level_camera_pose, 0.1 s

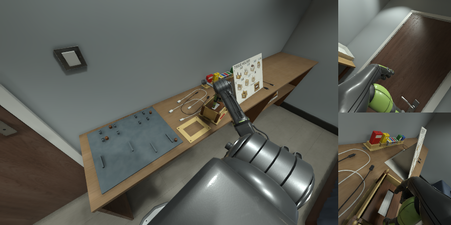R 314 521 602, 0 100 5, 67 -4 74, 41, tips 15 9 124, 15 86 125, 6 44 74, -10 40 66, -22 38 60. L -486 244 -182, -24 0 97, 92 33 23, 96, tips 15 12 123, 21 -106 124, 4 -106 125, -13 -107 122, -28 -104 102. Base. Head -40 45. Camera 632, 0 71 70, 100 0 0
R579630400500600505567496574041t500500500i500500500m500500500r500500500l500500500 L379561204476500597592533523096t500500500i500500500m500500500r500500500l500500500 B500500500 E500500

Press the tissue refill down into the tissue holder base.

R578631400502600504567496574035t500504500i500495500r501500500
